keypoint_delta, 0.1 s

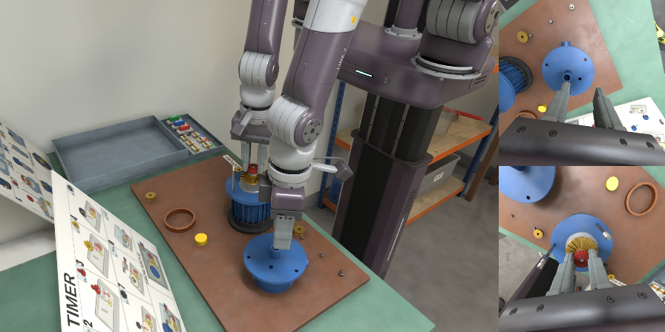R 24 461 670, 0 100 1, -98 -1 22, 24. L 73 460 460, 0 100 0, -8 0 -100, 40. Base. Camera 639, 2 57 82, 100 -3 0

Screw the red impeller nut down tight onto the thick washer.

R501503500477499506523500496 L500500500 B500500500
